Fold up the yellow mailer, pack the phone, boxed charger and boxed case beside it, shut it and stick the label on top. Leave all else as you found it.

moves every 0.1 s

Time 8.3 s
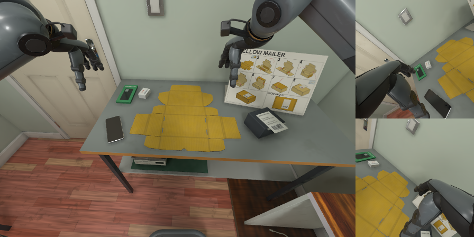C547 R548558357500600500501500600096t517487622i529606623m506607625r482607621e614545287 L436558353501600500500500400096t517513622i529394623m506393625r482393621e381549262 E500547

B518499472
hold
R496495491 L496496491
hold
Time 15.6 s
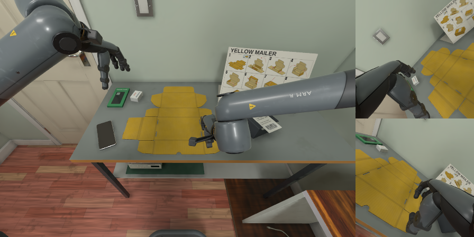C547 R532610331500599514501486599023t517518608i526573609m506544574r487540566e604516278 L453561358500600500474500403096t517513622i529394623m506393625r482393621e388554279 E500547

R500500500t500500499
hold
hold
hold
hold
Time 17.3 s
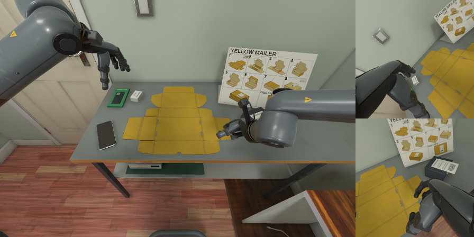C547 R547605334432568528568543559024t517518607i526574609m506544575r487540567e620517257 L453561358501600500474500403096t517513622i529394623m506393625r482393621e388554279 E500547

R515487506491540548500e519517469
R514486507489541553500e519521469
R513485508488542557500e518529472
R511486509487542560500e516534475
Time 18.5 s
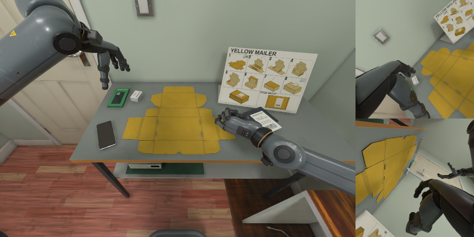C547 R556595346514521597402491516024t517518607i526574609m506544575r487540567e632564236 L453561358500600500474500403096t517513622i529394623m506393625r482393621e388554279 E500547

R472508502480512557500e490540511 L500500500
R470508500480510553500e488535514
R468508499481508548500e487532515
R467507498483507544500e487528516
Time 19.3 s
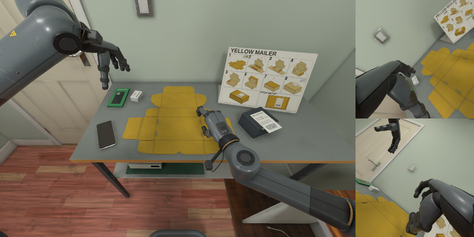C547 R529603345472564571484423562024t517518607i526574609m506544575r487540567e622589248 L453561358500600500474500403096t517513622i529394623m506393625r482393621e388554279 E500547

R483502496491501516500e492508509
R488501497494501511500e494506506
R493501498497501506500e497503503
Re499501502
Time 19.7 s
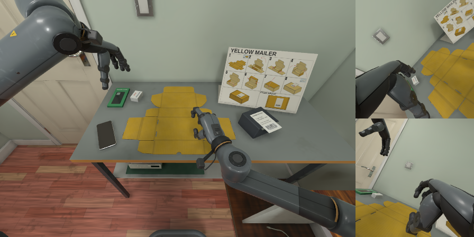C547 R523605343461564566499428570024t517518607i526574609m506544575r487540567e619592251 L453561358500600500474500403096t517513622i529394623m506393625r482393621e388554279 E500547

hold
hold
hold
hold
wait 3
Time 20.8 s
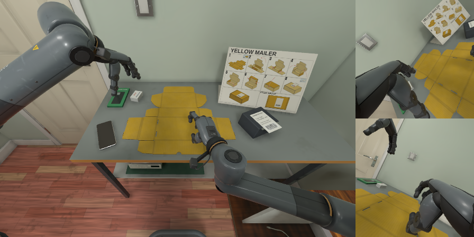C547 R520610339471578556497441581024t517518607i526574609m506544575r487540567e617593255 L460571360500600499456500410096t517513622i529394623m506393625r482393621e390559280 E500547

R493514490486504492500 L522532506500517500500
R493514490486504492500 L522530506501517500500
R493513490486504492500 L522530506501517500500
R493514490486504492500 L522531506500517500500
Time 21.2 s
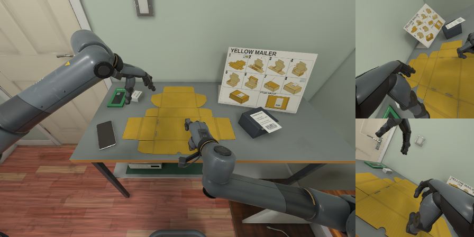C547 R518616334484591539497460592024t517518607i526574609m506544575r487540567e611597262 L470584363500600500434500425096t517513622i529394623m506393625r482393621e394566284 E500547

R493514490486504492500e481508520 L522532506500517499500
R493514491486504492500e479507520 L521530506500517499500
R493514491485504492500e477509518 L521531506500517500500
R493513491486504492500e478509516 L522530506501517500500
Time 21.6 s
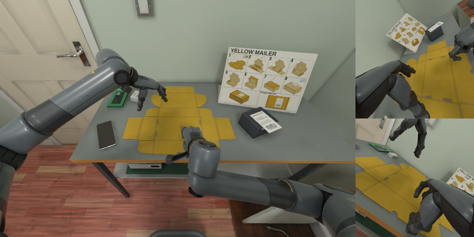C547 R515623329497598518499482598024t517518607i526574609m506544575r487540567e603600270 L479598366500600500416500445096t517513622i529394623m506393625r482393621e400572289 E500547

R496508495492503495500 L522531506501517500500
L522530506500517500500
L522530506500517500500
L522530506500517500500
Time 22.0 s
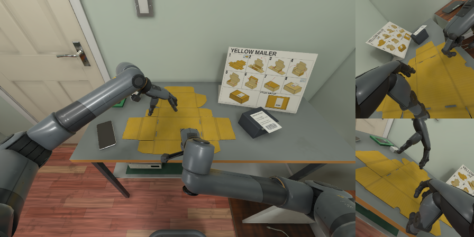C547 R515624328500599514501486599024t517518607i526574609m506544575r487540567e599602273 L489612368500600500405500469096t517513622i529394623m506393625r482393621e409577294 E500547

L520528505500515500500
R500500500 L516523504501513500500
L509513503501508500500
hold
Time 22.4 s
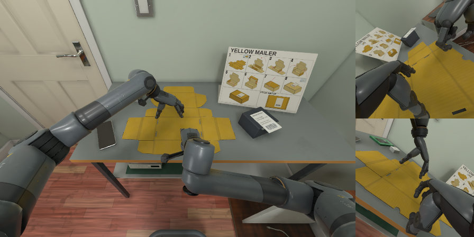C547 R515624328500599514501486599024t517518607i526574609m506544575r487540567e599602273 L495620370500600500401500484096t517513622i529394623m506393625r482393621e418579298 E500547

L500500499
hold
hold
hold
Re495507493
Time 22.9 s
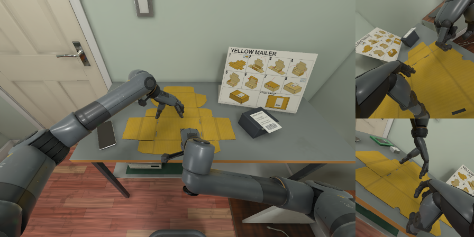C547 R515624328500599514501486599024t517518607i526574609m506544575r487540567e599602273 L495620370500600500401500484096t517513622i529394623m506393625r482393621e418579298 E500547

Re487520481
Re479529472
R500499500e475529468
Re472526467
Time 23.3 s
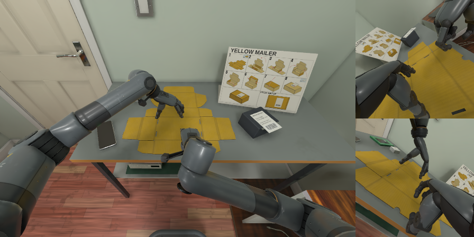C547 R515624328500599513500487599024t517518607i526574609m506544575r487540567e591612262 L495620370500600500401500484096t517513622i529394623m506393625r482393621e418579298 E500547

Re469523467
R500500500e467521467
R501500501e466517468
Re477509479
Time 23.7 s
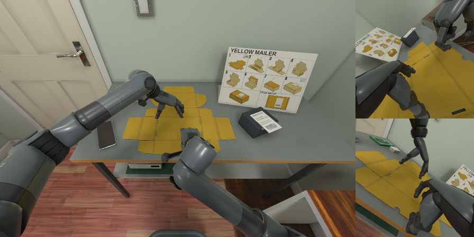C547 R515624328500599513500487599024t517518607i526574609m506544575r487540567e577621248 L495620370500600500401500484096t517513622i529394623m506393625r482393621e418579298 E500547

hold
hold
R500502500 L500503500
R500510501 L499513499
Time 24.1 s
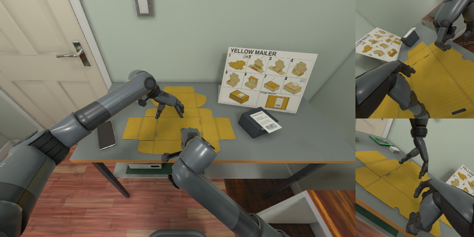C547 R515625328500599513500487599024t517518607i526574609m506544575r487540567e574622246 L494621370500600500401500484096t517513622i529394623m506393625r482393621e418580298 E500547

R499519502 L499524497500499500500
R499522503 L499525498
R500520504 L500521499
R500513502 L501517499
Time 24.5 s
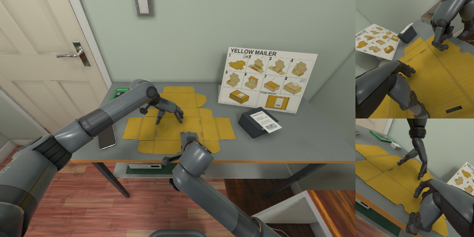C547 R514634330500599514500486599024t517518607i526574609m506544575r487540567e576622243 L494631369500600500401500483096t517513622i529394623m506393625r482393621e418584296 E500547

L500513499
L499508500
hold
hold
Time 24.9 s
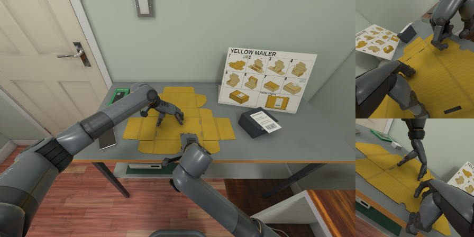C546 R515635330500599514500486599024t517518607i526574609m506544575r487540567e577622243 L494633370502600501401502483096t517513622i529394623m506393624r482393621e419585296 E500547

Lm500500501
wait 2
R500500502
R500500503
Lm500500502
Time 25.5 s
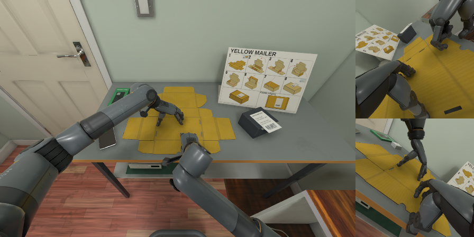C546 R514634330500599514500486599024t517518607i526574609m506544575r487540567e577622243 L494633370502600501401503483096t517513622i529394623m506393624r482393621e419585296 E500547

hold
R501501501
Lm500499501
L499509499
L499512497
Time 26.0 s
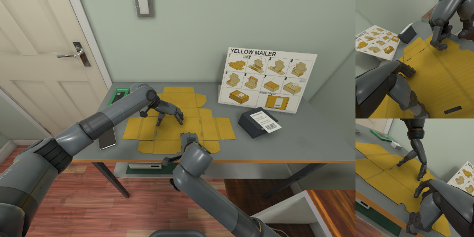C546 R515635330500599514500486599024t517518607i526574609m506544575r487540567e577622243 L494633370503600502402503483096t517513622i529394623m506393625r482393621e418585296 E500547

L498514496
L498516495
L499517495m500500501
Lm500501501
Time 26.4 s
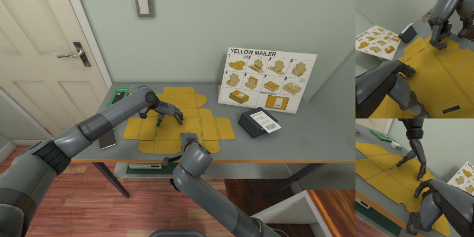C546 R515635330500599514500486599024t517518607i526574609m506544575r487540567e577622244 L494633370504600503402504482096t516513622i529394623m506391624r482393621e417586295 E500547

hold
hold
R500502502 L499518496t502500500m500502501
R500503502 L499519496
R500504502 L499520496t503500500
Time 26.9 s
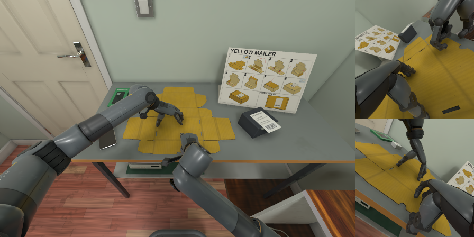C546 R514635331500599514500486599024t517518607i526574609m506544575r487540567e577622244 L494633370503600503402504482096t516513621i529394623m506392623r482393621e417586295 E500547

R500505502 L499521496m500503502
R500506502
R501506502
R501505503 L498522496t503499501m500503503
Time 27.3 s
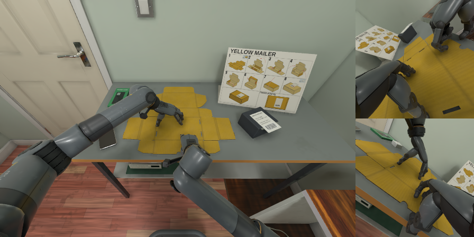C546 R515637331500599514500486599024t517518607i526574609m506544575r487540567e577622243 L494633370504600503402504482096t516514621i529394623m506392623r482393621e418586295 E500547

R500505503
R500505503 Lt504498501m500503503
R500505502 Lm500503503
R500501503
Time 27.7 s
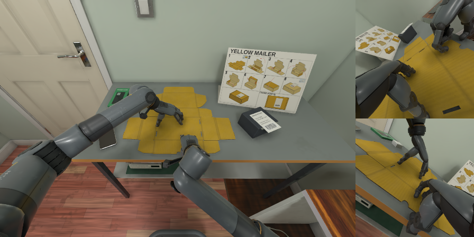C546 R515638331500599514500486599024t517519607i526574609m506544575r487540567e577622243 L494633370504600504402504482096t517514621i529394623m506392624r482393621e418586296 E500547

R500501503t500500501 Lt504498501
Lm500504503
Lt504497501
hold
Lt503497501
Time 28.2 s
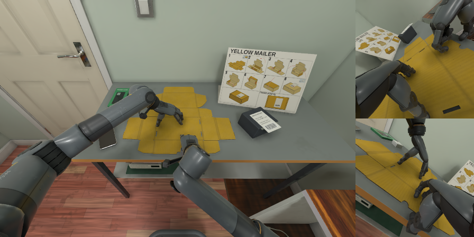C546 R514638331500599514500486599024t517519608i526574609m506544575r487540567e577622243 L494633370504600504402505482096t517513622i529394623m506392625r482393621e418586296 E500547

Lt503496501
hold
R500502506500500500500t500499500 Lt504495501m500505502
R500502513501500500500
R500502517502500500500 Lt504494502
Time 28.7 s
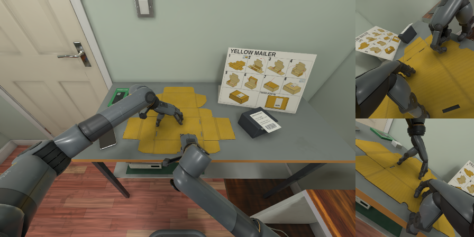C546 R514638333500599515500485599024t517518607i526574609m506544575r487540567e577622244 L494633370504600504402504482096t517513621i529394623m506391624r482393621e418586296 E500547

R501503517502500500500 Lm500507502
R502504516502500500500
R502505513t501505499 L500523496t504495501
R501506509t501507498 L500524496t505496501m500508503
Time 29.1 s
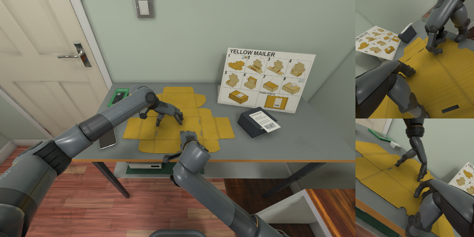C546 R514637336500599516500484599030t517513609i526574609m506544575r487540567e576622247 L494633371504600504402504482096t516513621i529394623m506391624r482393621e418586296 E500547

Rt501508498
R501506508503500500500t501509498 L500525496m500509503
R502504508509500500500t502510497
R502503508513500500500t502511497 Lm500510503
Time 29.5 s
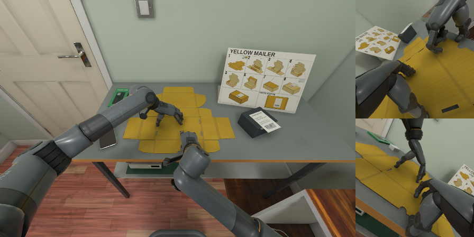C546 R514637336500597524500476597029t517513609i526574609m506544575r487540567e578622245 L494633371504600504402504482096t516513621i529394623m506390624r482393621e418586297 E500547

R501503508515500500500t502512496 Lt506496501
R501502509515500500500t502512496 Lm500511503
R500500508515500500500t503512496
R500499509515500500500 Lm500512503
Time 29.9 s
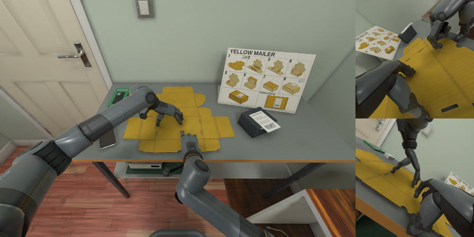C546 R514635335500590544500456590026t516517608i526574609m506544575r487540567e582621239 L494633371504600505402504482096t516512621i529394623m506390624r482393621e418586297 E500547

R500497509514500500500
R500496510512500501500 Lm500513503
R499494509510500501500 Lt506496501m500513503
R498492509508500500500t504507499
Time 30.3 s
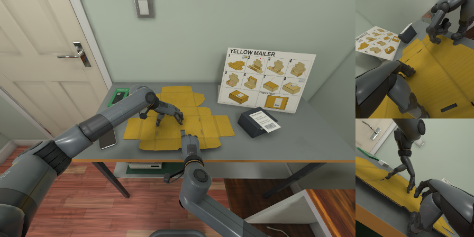C546 R515631336500582557500443582021t517521605i526574609m506544575r487540567e584620236 L494633371504600504402504482096t516513621i529394623m506391624r482393621e417586296 E500547

R499492510505500500500t504506500 Lt507496501m500513503
R500495508t501499502 Lm500514503
R500497504501500500500t498494503
R500500502t498493502 L498524495
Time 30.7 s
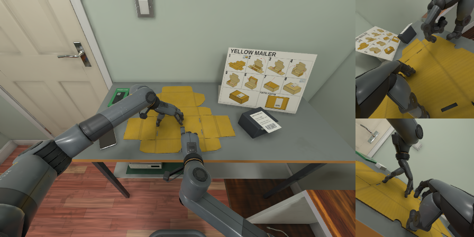C546 R514628337500580560500440580020t519522607i526574609m506544575r487540567e584620236 L494633370504600504402504483096t517513621i529394623m506391624r482393621e418586296 E500547

Rt498495501
R501502502 Lm500515504
hold
hold
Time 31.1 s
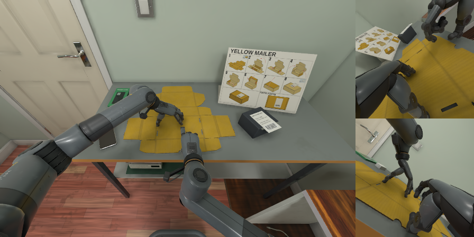C546 R515628337500580560500440580024t517519608i526574609m506544575r487540567e585620236 L494633370504600504402505483096t517513621i529394623m506391624r482393621e418586296 E500547

R501500492499500500500 Lm500516504
R502498483497500500500 L499524495
R503499488492500500500 Lm500516503
R503501498487499500500
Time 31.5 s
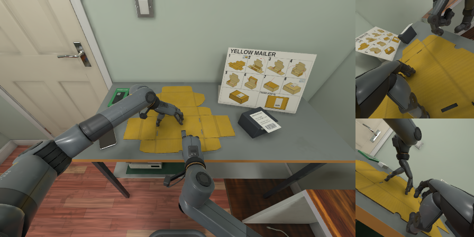C546 R515627331500584554499446584024t517519608i526574609m506544575r487540567e585620232 L494633370504600504402505483096t517514621i529394623m506392624r482393621e418586296 E500547

R503502504484499500500 Lm500516503
R503503506483499500500 Lm500516503
R502503507483498500500
R502504508483498499500
